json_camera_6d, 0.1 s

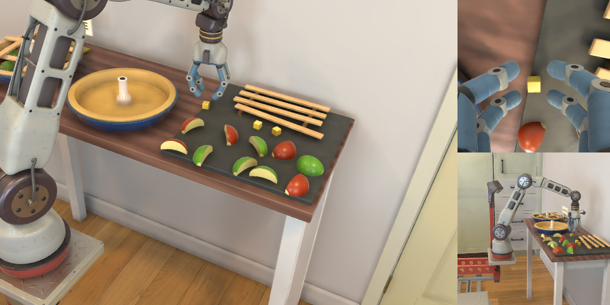R -56 -171 1270, -7 80 60, 98 18 -13, 28, tips 19 -22 146, 18 22 147, -18 22 147, -18 -22 147. Base. Camera 683, 7 -80 -60
{"arm": {"position": [-0.056, -0.171, 1.270], "rotation": [0.209, -0.574, 0.792, 0.975, 0.180, -0.127], "gripper": 0.028, "thumb": [0.019, -0.022, 0.146], "index": [0.018, 0.022, 0.147], "middle": [-0.018, 0.022, 0.147], "ring": [-0.018, -0.022, 0.147]}, "base": [0.000, 0.000, 0.000]}

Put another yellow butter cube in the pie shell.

{"arm": {"position": [-0.058, -0.158, 1.281], "rotation": [0.209, -0.575, 0.791, 0.976, 0.180, -0.127], "gripper": 0.025, "thumb": [0.019, -0.019, 0.146], "index": [0.018, 0.018, 0.147], "middle": [-0.018, 0.018, 0.147], "ring": [-0.018, -0.018, 0.147]}, "base": [0.000, 0.000, 0.000]}
